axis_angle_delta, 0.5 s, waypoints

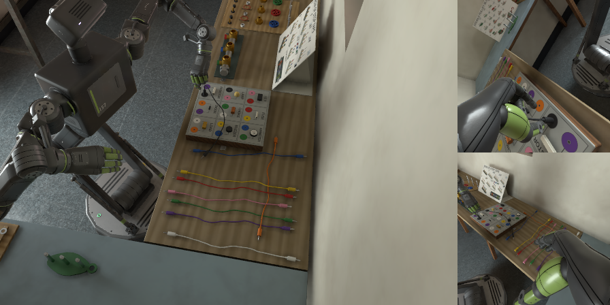R 321 -279 378, -31 38 -87, 77 64 1, 96, tips 15 -12 123, 21 106 124, 4 106 125, -13 107 122, -28 104 102. L 256 369 103, 22 0 -98, -2 100 0, 14, tips 15 -27 125, 15 -67 125, 6 -44 70, -10 -41 63, -22 -39 59. Base. Camera 930 -627 1247, -27 52 -81, 87 49 2

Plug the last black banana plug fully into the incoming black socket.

right position: 0.1 0.0 0.0; rotation: 0.86 0.48 -0.15 0.1; thumb: 0.0 0.0 0.0
left position: 4.0 -5.9 1.1; rotation: -0.08 0.46 0.88 19.5; gripper: 1.4; thumb: 0.0 0.0 0.0; index: 0.0 0.0 0.1; middle: 0.0 0.0 0.3; ring: 0.0 0.0 0.3; little: 0.0 0.0 0.0
base: 0.0 0.0 0.0
